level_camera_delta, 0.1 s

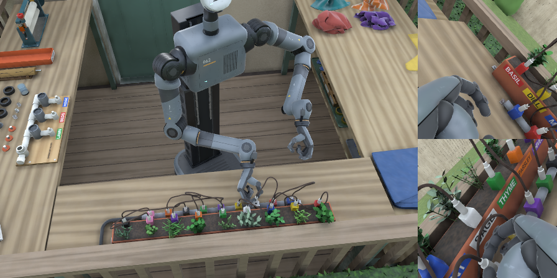R 162 1345 702, 61 43 -67, -80 32 -51, 0, tips 16 36 107, 25 56 109, 6 45 63, -14 43 56. L 341 1306 893, -64 39 -66, -77 -37 53, 14, tips 17 -25 107, 26 -67 109, 6 -44 75, -13 -40 66. Base. Camera 1412, -2 80 61, 100 3 0

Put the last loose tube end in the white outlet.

R504503495498500493500t507517493i499481485m500500500r500500500 L500500500t500501501i500500500m500500499r500500500 B500500500
